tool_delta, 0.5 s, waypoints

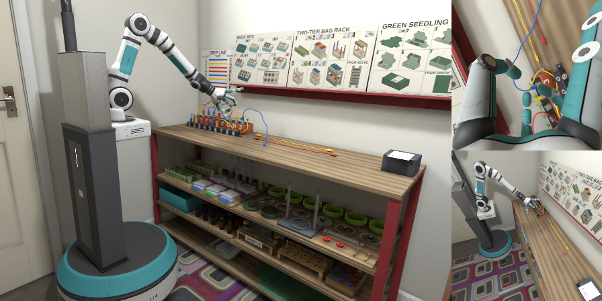R 49 204 1670, 81 57 15, -45 43 78, 40, tips 0 -28 133, 113 -37 129, 16 23 133, -16 23 132, -113 -36 129. Base. Camera 1173, 1 27 96, 100 -2 0

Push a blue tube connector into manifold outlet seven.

R513459521515509575500t500500500i500500500m500500500r499501500l500500500 B500500500
